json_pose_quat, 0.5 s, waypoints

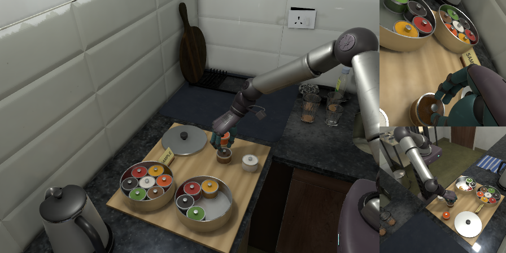R 557 -215 82, 0 0 -100, 66 75 0, 21, tips 15 29 124, 24 64 125, 6 65 125, -10 40 66, -22 39 60. Base. Camera 267 593 834, 37 -70 -61, -90 -44 -5
{"arm": {"position": [0.557, -0.215, 0.082], "rotation": [0.001, -0.352, -0.936, -0.001], "gripper": 0.021, "thumb": [0.015, 0.029, 0.124], "index": [0.024, 0.064, 0.125], "middle": [0.006, 0.065, 0.125], "ring": [-0.010, 0.040, 0.066], "little": [-0.022, 0.039, 0.060]}, "base": [0.000, 0.000, 0.000]}

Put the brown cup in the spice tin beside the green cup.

{"arm": {"position": [0.557, -0.215, 0.065], "thumb": [0.015, 0.028, 0.124], "little": [-0.021, 0.039, 0.060]}}
